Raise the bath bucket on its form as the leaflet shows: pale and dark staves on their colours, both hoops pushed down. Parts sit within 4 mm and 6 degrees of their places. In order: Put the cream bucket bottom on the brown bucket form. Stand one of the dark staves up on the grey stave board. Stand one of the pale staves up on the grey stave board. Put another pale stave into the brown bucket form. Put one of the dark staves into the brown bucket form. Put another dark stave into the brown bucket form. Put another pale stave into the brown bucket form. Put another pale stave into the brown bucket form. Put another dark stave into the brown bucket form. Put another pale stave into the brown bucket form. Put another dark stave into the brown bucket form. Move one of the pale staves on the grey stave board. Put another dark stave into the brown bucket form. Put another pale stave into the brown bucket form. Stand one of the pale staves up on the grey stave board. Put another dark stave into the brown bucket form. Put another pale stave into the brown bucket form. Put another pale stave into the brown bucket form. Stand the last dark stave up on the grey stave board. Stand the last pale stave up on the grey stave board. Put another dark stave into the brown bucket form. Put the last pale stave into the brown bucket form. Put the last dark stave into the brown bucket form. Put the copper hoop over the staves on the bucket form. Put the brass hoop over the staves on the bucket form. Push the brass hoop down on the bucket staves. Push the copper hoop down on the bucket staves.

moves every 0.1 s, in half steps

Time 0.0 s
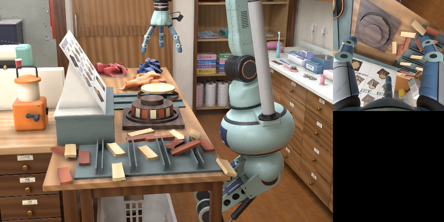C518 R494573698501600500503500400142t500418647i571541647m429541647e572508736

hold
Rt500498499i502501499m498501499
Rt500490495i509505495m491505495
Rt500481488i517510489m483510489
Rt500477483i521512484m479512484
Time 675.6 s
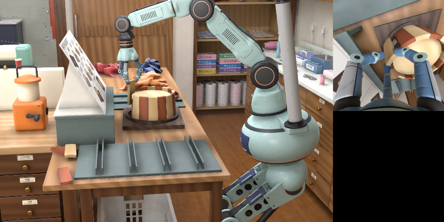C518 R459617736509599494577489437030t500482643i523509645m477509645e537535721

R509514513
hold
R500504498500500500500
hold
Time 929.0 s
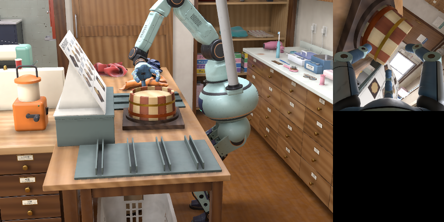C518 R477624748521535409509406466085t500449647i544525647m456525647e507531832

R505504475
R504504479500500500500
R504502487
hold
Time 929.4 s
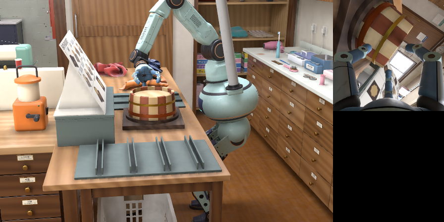C518 R478625744520534408508406466086t500449647i544525647m456525647e507532830

hold
hold
R500502500t500505500i496498500m504498500
R500502498
R501502496t500505500i496498500m504498500
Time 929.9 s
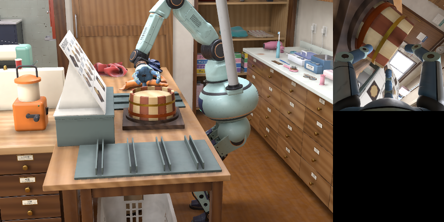C518 R478625743520534408508406467080t500453647i542524647m458524647e506532830

R501502496t500505500i496498500m504497500
R502504498i496498500m504497500
R502504498t500507499i491495499m509495499
R502502498t500501500i498499500m502499500
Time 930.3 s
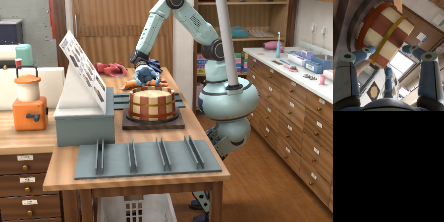C518 R478626743520534408508406467068t500459647i536521647m464521647e506533829

R500502498
R500502498t500498500
hold
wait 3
R500500498
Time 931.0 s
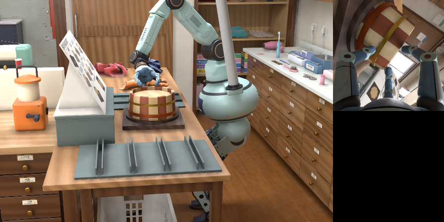C518 R478626742520534408508406466068t500458647i536521647m464521647e506533829

R501500496
R501500496
R501500496
hold
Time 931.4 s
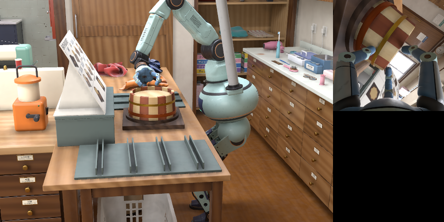C518 R479626742521534408508406466068t500458647i536521647m464521647e506533828

R501500496
hold
R500500500
hold
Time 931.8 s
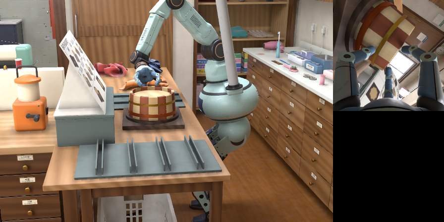C518 R479626741520535408508406466068t500458647i536521647m464521647e506533829

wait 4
Rt500505500i496497500m504498500
hold
R500500498498500498500t500503499i496498499m504498499
Rt500512497i487492496m514492496
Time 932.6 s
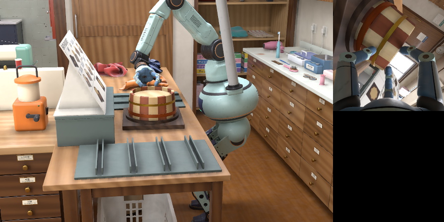C518 R478626742521534408507406467061t500460647i533519647m467519647e506533829

Rt500520495i478488492m522487492
Rt500518495i482489493
R501502496t500510498i493494498m507494498
Rt500506500i500496501m500496501
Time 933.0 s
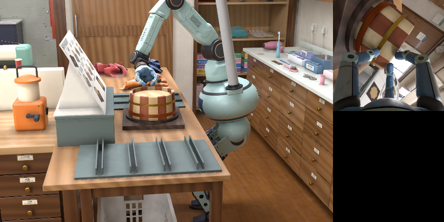C518 R478626742521534408507406467036t500468645i518515642m483515643e506533829

Rt500504500i504498502m496497502
Rt500502500i506499502m494499502
Rt500500501i508500502m492500502
R501502496t500493501i515504503m485505503
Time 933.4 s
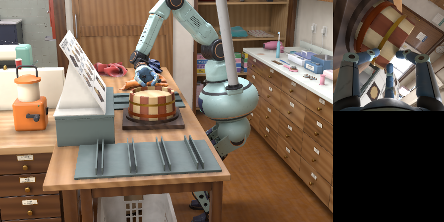C518 R478626742521534408507406467040t500469645i521516644m479516645e506533829

R502500498t500492502i515504503m484504503
R502500498t500492501m488503501
Rt500495501i502501500m497500500
R500500500500500500500t500494500i501501499m499501499
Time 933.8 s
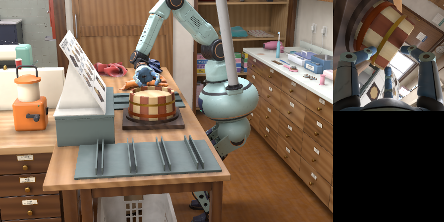C518 R478626742521534408507406467064t500460647i535520647m465519647e506533829

R499498506t500494500i502501500m499502500
R496494513t500498500
R494490522t500501500i501501500m499501500
R494488530
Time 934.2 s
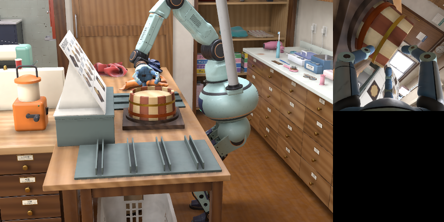C518 R478625745521534408507406467069t500456647i536520647m464521647e506532830

R495490527
R495492517
R498496509
hold
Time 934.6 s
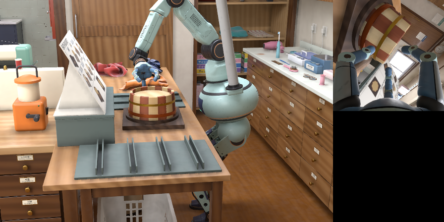C518 R477623749521534408507406467068t500457647i536521647m464521647e507531833

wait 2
Rt500497501i503502501m497502501
Rt500486503i513507503m487507503
Rt500475502i525514502m476514502
Rt500467499i529517499m474515500
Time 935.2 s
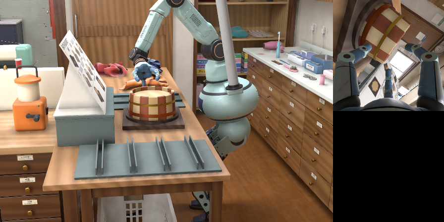C518 R477623749521534408507406467096t500443650i548528650m452528650e507531833

Rt500476497i523513497m477513497
Rt500486497
hold
hold
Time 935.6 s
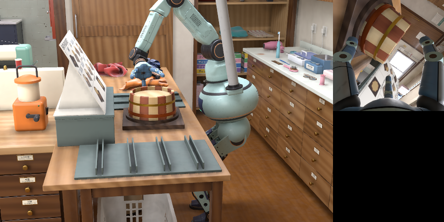C518 R477623749521534408507406467142t500419647i571540647m430540647e507531833

hold
Rt500502500i498499500m502499500
Rt500513500i490494500m510494500
hold
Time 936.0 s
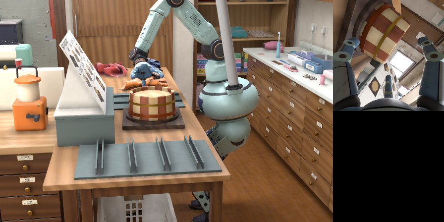C518 R477623749521534408507406467132t500426647i564537647m436537647e507531833

Rt500510499i491495499m509495499
Rt500506499i491495499m509495499
Rt500505500i490495500m510495500
Rt500505500i489494500m510494500
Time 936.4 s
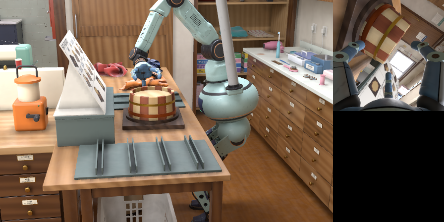C518 R477623749521534408507406467109t500435646i553530647m447531647e507531833

Rt500506500i489494500m511494500
Rt500508500i490494500m510494500
Rt500508500i490494499m510494499
Rt500509500i490494495m510494495
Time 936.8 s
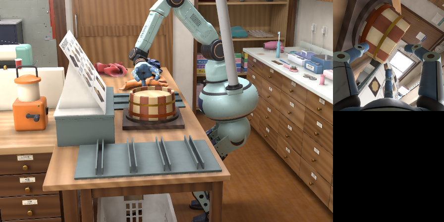C518 R477623749521534408507406467083t500444646i540523646m459523646e507531833

Rt500509500i490494491m510494491
Rt500509500i488493487m512493487
Rt500512495i494497493m506497493
Rt500512492i496498495m504498495
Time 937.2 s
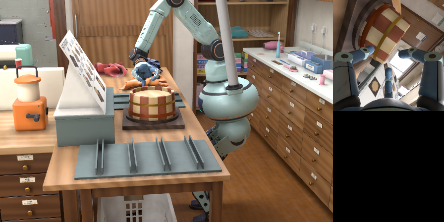C518 R477623749521534408507406467054t500460642i528516634m472516634e507531833

Rt500512489i498499498m502499498
Rt500511494i497498498m503498498
Rt500499501i499499500m500500499
Rt500499499m501500500
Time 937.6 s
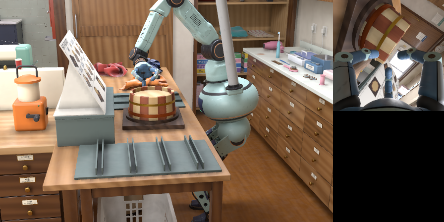C518 R477623749521534408507406467047t500466638i526515633m474515632e507531833

Rt500501496
Rt500504495i499500499
Rt500506497i492495495m508495496
Rt500501499i500500499m500499500
Rt500502499i496498498m505497498
